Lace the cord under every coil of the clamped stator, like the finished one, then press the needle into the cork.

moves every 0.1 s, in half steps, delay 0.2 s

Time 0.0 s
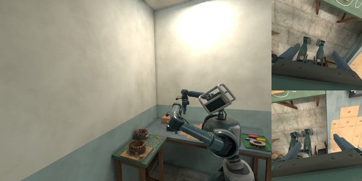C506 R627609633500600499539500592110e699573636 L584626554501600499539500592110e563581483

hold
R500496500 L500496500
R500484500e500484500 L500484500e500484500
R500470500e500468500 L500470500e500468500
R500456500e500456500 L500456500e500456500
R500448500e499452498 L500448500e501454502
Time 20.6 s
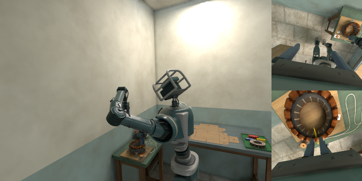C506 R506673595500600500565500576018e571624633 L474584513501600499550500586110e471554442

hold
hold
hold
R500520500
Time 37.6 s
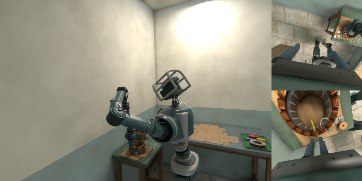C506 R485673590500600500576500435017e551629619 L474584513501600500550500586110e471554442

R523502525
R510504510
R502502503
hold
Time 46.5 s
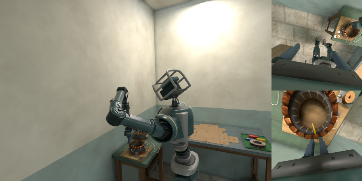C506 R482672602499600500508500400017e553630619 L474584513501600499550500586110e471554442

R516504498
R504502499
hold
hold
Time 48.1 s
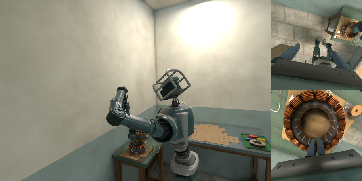C506 R485680602500600500514500401005e558632620 L474584513501600499550500586110e471554442

R520496500500504500500
R538494502500508500500
R551494503500508500500
R554498503500508500500
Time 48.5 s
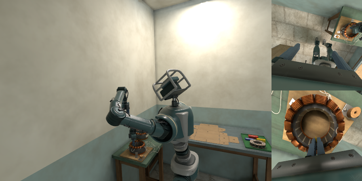C506 R489679603500600500511500401005e561633622 L474584513501600499550500586110e471554442

R546500502500518500500
R536500499499528498500
R520500498499534498500
R505502496500536500500
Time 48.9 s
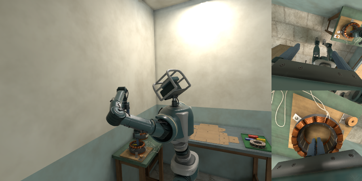C506 R499679603500600500498500400005e570635625 L474584513501600499550500586110e471554442

R487502499500536500500e488500497
R474500501500534500500e476488500
R460498509500522500500e467484499
R453498514
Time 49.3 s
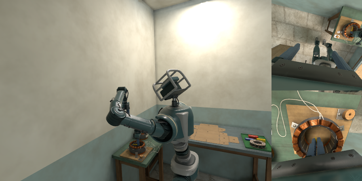C506 R496679603501600500471500404005e568635624 L474584513501600499550500586110e471554442

R452500515
R454500515
R468502511
R482504506501500502510
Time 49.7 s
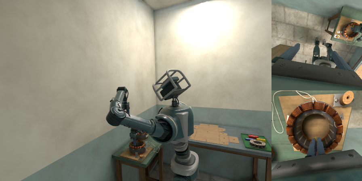C506 R487679606501600500470500405005e560632622 L474584513501600499550500586110e471554442

R492504503501500502509
hold
R500500500
R502496499500500500503
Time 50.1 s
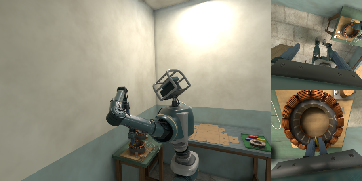C506 R485679607500600500470500405014e559631621 L474584513501600499550500586110e471554442

R502476499
R498456501500498500500
R468462511500484500500
R440480519500468500500
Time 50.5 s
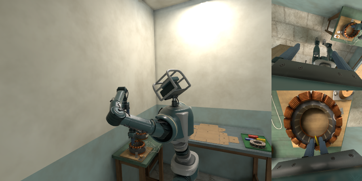C506 R485675607500600500470500405017e558630622 L474584513501600499550500586110e471554442

R437496518500460500500
R453502514500456500500
R477502509500430500500
R492500503500404500500
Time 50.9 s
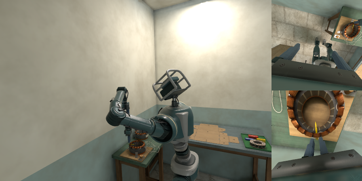C506 R473673610501600500502500400017e548624620 L474584513501600499550500586110e471554442

R500500500500390500500e501488509
R500502500500386500500
R500500500500386500500
R501500502500386500500
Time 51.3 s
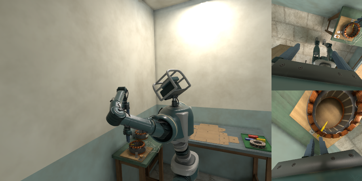C506 R473673610500600500565500424017e547620621 L474584513501600499550500586110e471554442

R500500500500386500500
R500500500500386500500
R500500500500386500500
R500500500500386500500
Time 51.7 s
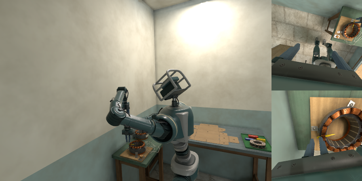C506 R473673610500600500600500495017e547617623 L474584513501600499550500586110e471554442

R500500500500384500500e500492503
R500500500500388500500
R500500500500402500500
R500500500500420500500
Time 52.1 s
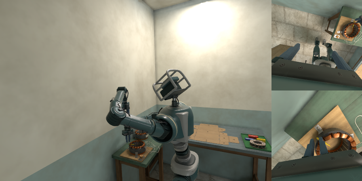C506 R473673610500600500572500569017e547614625 L474584513501600499550500586110e471554442

R500500500500440500500
R500500500500458500500
R500498500500478500500
hold
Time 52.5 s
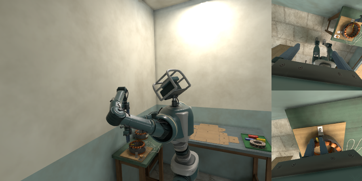C506 R473673610500600500534500594017e547612625 L474584513501600499550500586110e471554442

hold
hold
R499520498502496499500
R500538497502494499500
R500538497500492500500
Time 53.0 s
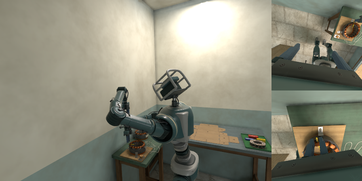C506 R473673610500600500530500595017e547613625 L474584513501600499550500586110e471554442

R500524500
R500512500501496502500
hold
R500500500500500500500
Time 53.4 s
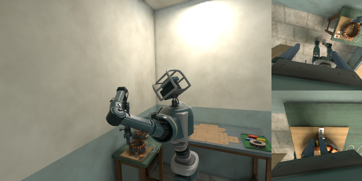C506 R473680610500600500526500597017e547615624 L474584513501600499550500586110e471554442

R500500500500502500483
hold
hold
hold
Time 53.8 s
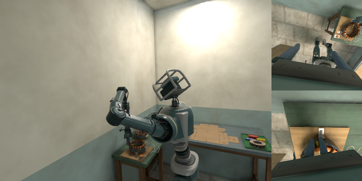C506 R473680610500600501526499597006e547615624 L474584513501600499550500586110e471554442

R497498502
R477496509500502500500
R456492517500508500500
R443494524500516500500
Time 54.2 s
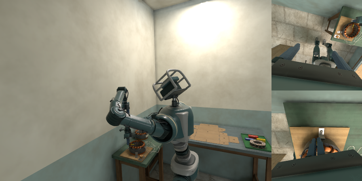C506 R473680610500600501526499597005e545614623 L474584513501600499550500586110e471554442

R445498530500522500500
R464498538500526500500
R487498547501530502500
R514500561501534502500
